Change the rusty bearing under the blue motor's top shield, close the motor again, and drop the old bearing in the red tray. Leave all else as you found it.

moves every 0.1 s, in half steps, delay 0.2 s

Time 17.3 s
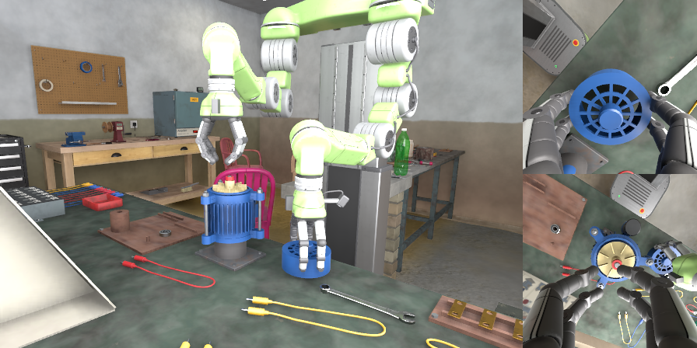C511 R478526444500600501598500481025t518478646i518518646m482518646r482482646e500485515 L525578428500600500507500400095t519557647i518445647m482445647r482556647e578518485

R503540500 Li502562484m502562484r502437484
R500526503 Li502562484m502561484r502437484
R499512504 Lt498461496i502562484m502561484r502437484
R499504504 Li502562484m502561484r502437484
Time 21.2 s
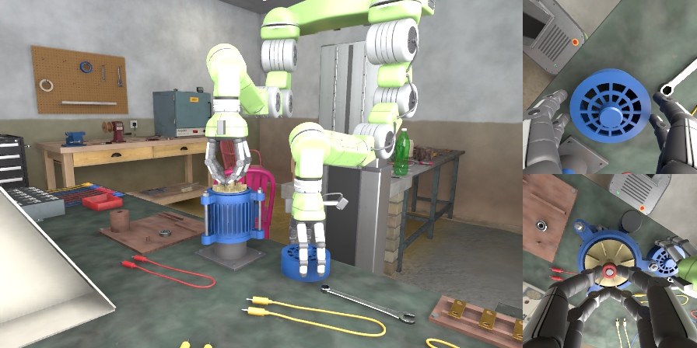C511 R480537443500600500598500481013t518486646i518514646m482505646r482495646e502492515 L525579428500600500507500400122t518569646i518431646m482431647r482569647e578518485

Rt500534478m500455459
hold
hold
R502496501
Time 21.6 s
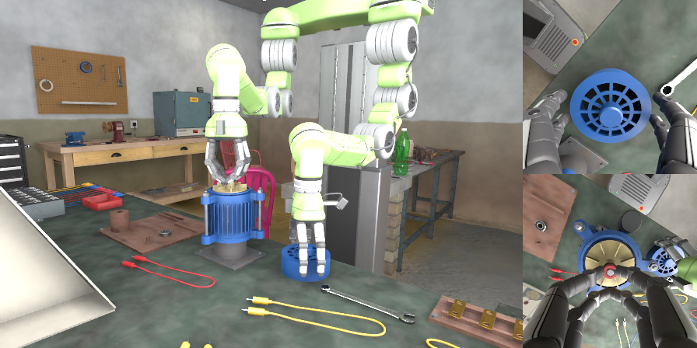C511 R480537443501600500598499481009t518488645i518513645m482504645r482496645e502492515 L525579428500600500507500400122t518569646i518431646m482431647r482569647e578518485

R502494501
R502490501
R502484501
R502478501
R502472501 L503498503
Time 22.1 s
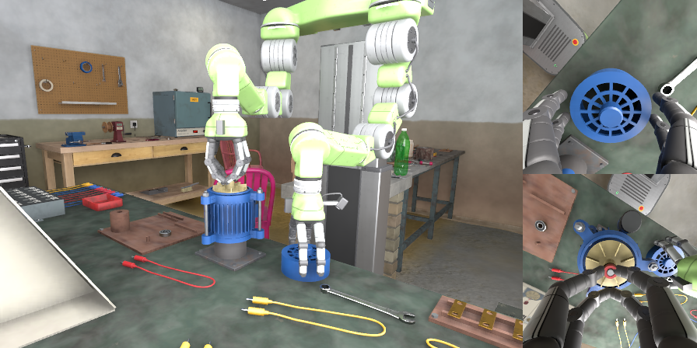C511 R480537443501600500598499481009t518488644i518513645m482504645r482496645e502492515 L525579428500600500507500400122t518569646i518431646m482431647r482569647e578518485

R502480504
R500484503
R500488503
R500490503
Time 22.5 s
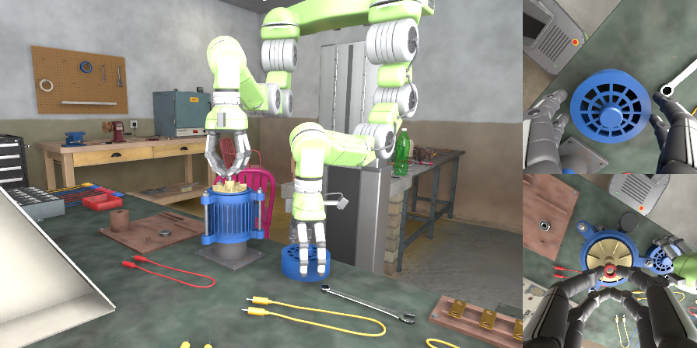C511 R480532442500600500598500481010t519488645i518514645m482504645r482496645e502489514 L525579428500600500507500400122t518569646i518431646m482431647r482569647e578518485

hold
hold
hold
R495498509500498500500
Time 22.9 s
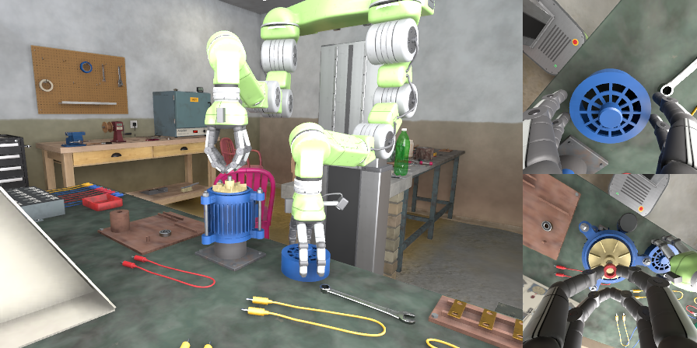C511 R480530442500600500598500481011t519487645i518514645m482504645r482496645e502488514 L525579428500600500507500400122t518569646i518431646m482431647r482569647e578518485

R487498518500496500500
R471498536500492500500
R456500554500486500500
R442500569500482500500
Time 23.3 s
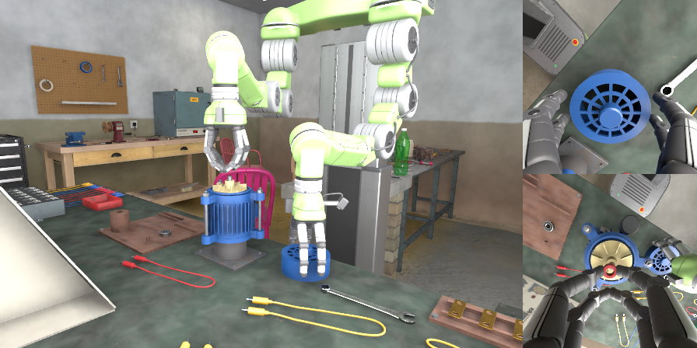C511 R479530444500600500598500483011t519487645i518514645m482504645r482496645e501488515 L525579428500600500507500400122t518569646i518431646m482431647r482569647e578518485

R435498578500482500500
R430498580500480500500
R432500578502480501500
R432500578502480501500e483512535 Le498498499
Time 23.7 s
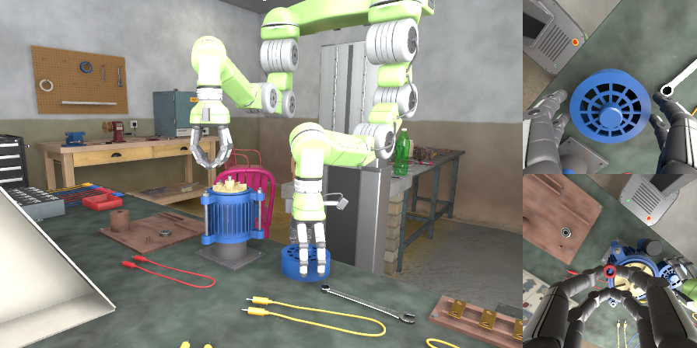C511 R467530457500600499600500495011t519487645i518514645m482504645r482496645e499489525 L525579428500600500507500400122t518569646i518431646m482431647r482569647e578518485

R432500578503480500500e482518532
R432502578502480501500e482516530 Le498498499
R432504578502478501500e484510531
R432508581502478501500e484504528
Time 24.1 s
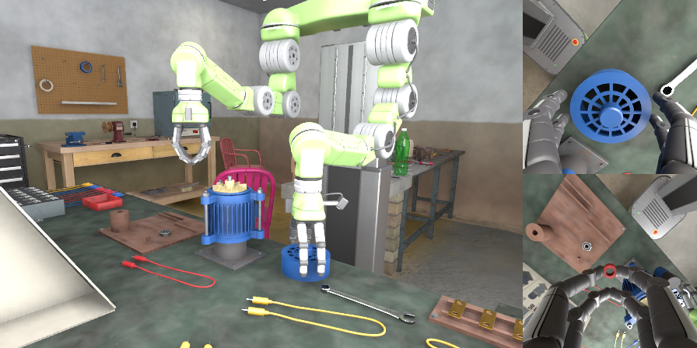C511 R452531474500600500599500510011t519487645i518514645m482504645r482496645e495491534 L525579428500600500507500400122t518569646i518431646m482431647r482569647e578518485

R433510580502478501500e479510524 Le498498499
R433514580502478501500e477510523
R433518577502476501500e477504523
R434522575502476501500e476502522
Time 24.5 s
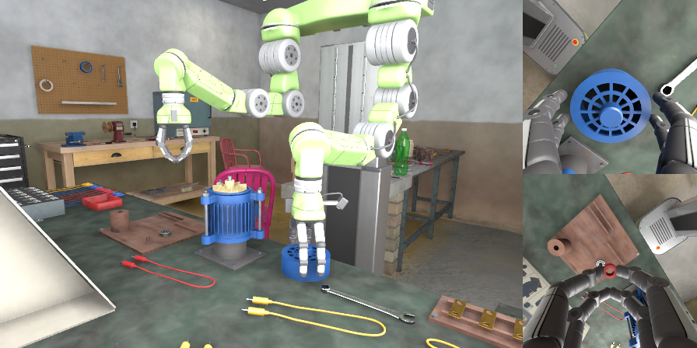C511 R437532492500600500596500526011t519487645i518514645m482504645r482496645e492493541 L525579428500600500507500400122t518569646i518431646m482431647r482569647e578517485

R434526575500476500500e473508519 Le498498499
R437534575500474500500
R440542572502472501500
R445552566500472503500
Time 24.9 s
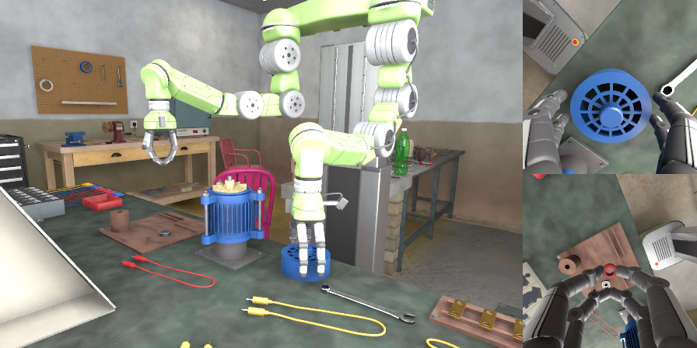C511 R422537508501600500590499543011t519487645i518514645m482504645r482496645e486494546 L525579428500600500507500400122t518569646i518431646m482431647r482569647e578517485

R449560559500472503500
R457574550500472503500e486512507 Le497508497
R466584542500474503500
R479592527500476503500
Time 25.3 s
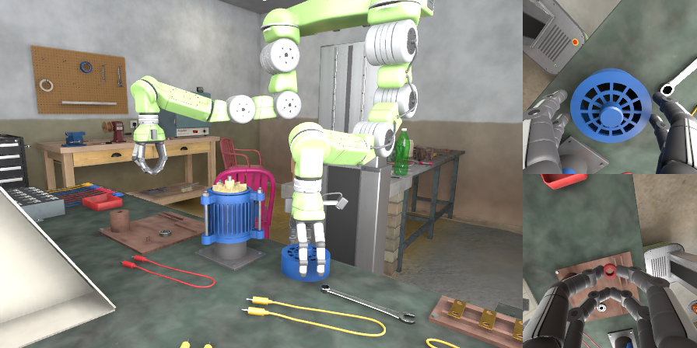C511 R409549523501600500579499561011t519487645i518514645m482504645r482496645e480498550 L525579428500600500507500400122t518569646i518431646m482431647r482569647e578517485

R488596514500480503500
R498592506500488503500
R503580500
R504560498
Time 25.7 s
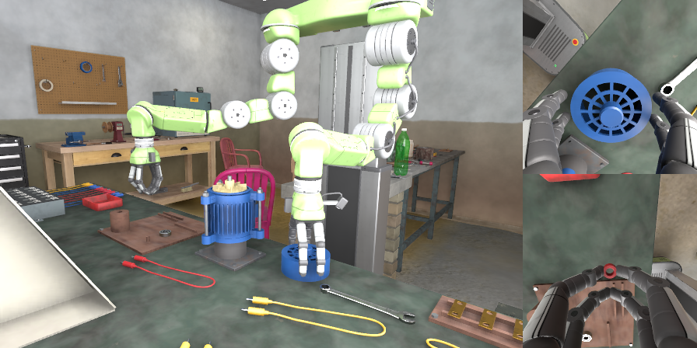C511 R403569529501600500567499575011t519487645i518514645m482504645r482496645e477503551 L525579428500600500507500400122t518569646i518431646m482431647r482569647e578518485

R504540498
R503522497i500452461
R504510498
R503502500
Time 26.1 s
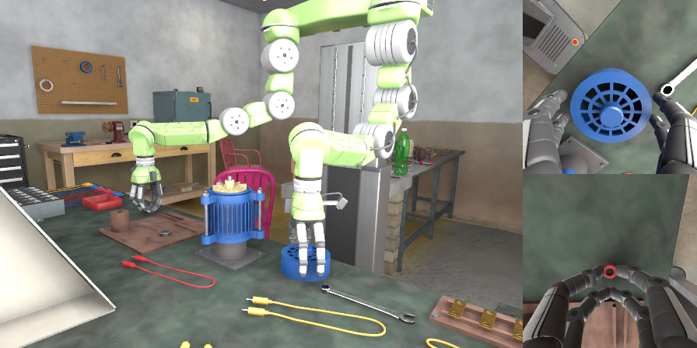C511 R403583530500600500565500576011t519487645i518514645m482504645r482496645e476508551 L525579428500600500507500400122t518569646i518431646m482431647r482569647e578518485

hold
hold
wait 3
R504498498
hold
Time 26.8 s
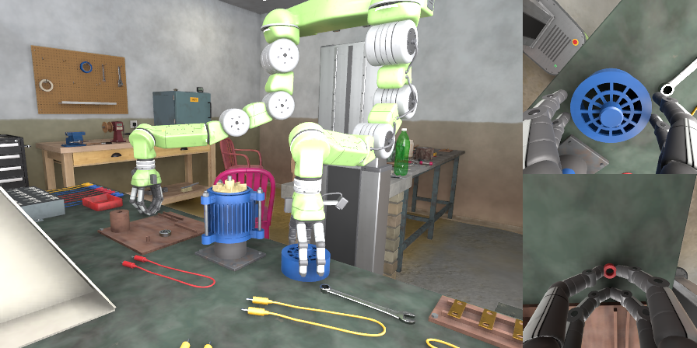C511 R403584529500600500565500576011t519487645i518514645m482504645r482496645e476508551 L525579428500600500507500400122t518569646i518431646m482431647r482569647e578518485

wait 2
Rt500519491i500471485m500473483r500527483
Rt500499500i500499500m500499500r500501500
Ri500501500m500501500r500499500
Rt500499500i500501500m500501500r500499500
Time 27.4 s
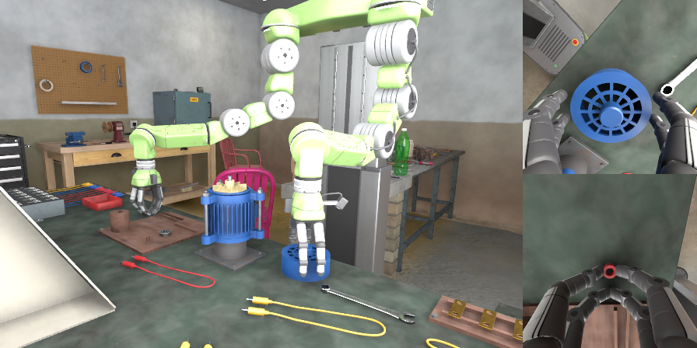C511 R403584529500600500565500576011t519487645i518514645m482504645r482496645e476508551 L525579428500600500507500400122t518569646i518431646m482431647r482569647e578518485

Rt500499499i500501499m500501499r500499499
Ri500502500m500502500r500498500
Rt500492500i500508500m500511500r500489500
Rt500491501i500509501m500514501r500486501
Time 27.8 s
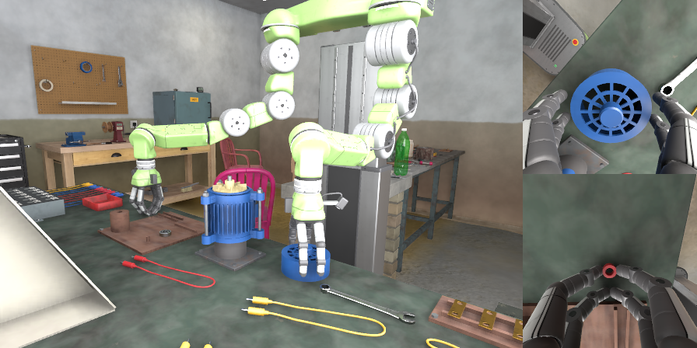C511 R403584529500600500565500576017t519484646i518516646m482507646r482493646e476508551 L525579428500600500507500400122t518569646i518431646m482431647r482569647e578518485

Rt500493501i500510501m500515501r500485501
Rt500499501i500508501m500512501r500488501
Rt500503501i500506501m500509501r500491501
Rm500507501r500493501
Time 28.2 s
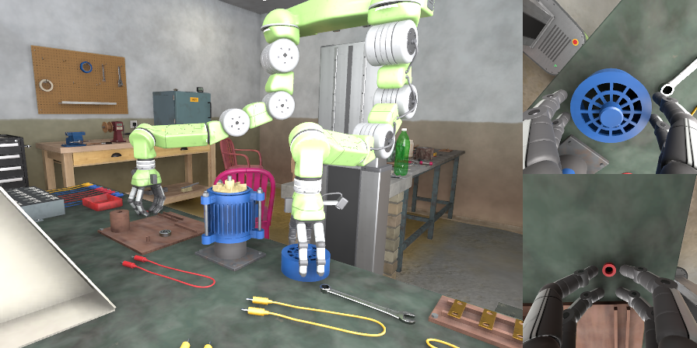C511 R403584529500600500565500576032t519475646i518523646m482518646r482482646e476508551 L525579428500600500507500400122t518569646i518431646m482431647r482569647e578518485

Rt500499500i500500501m500504501r500496501
R502498501i500497500m500501500r500500501
R503494503i500496500m500499500r500501500
R503480500i500496500
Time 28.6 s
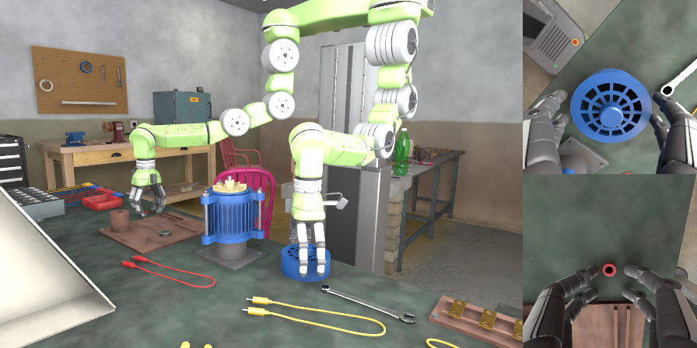C511 R403584529500600500565500576034t519478647i518528647m482526646r482474647e476508551 L525579428500600500507500400122t518569646i518431646m482431647r482569647e578518485

R503464500t500501500i500498500m500498500r500502500
R503442500t500501500e500490500 Le498498499
R503422500r500501500
R505406497498496499500
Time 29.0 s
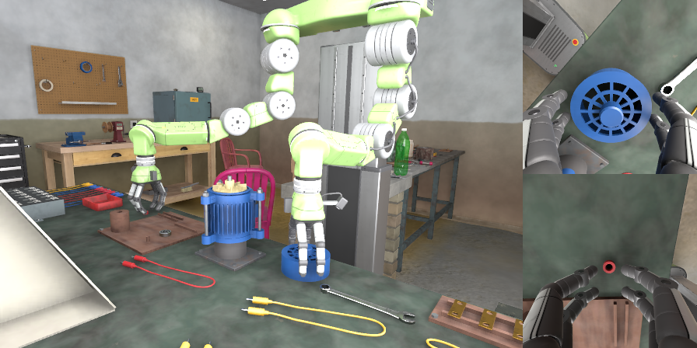C511 R403580529500600500565500576033t519476647i518524647m482525647r482475647e477507551 L525579428500600500507500400122t518569646i518431646m482431647r482569647e578518485

R512398489498492496500
R524398478498492496500
R535404466498490496500
R547414456498490496500
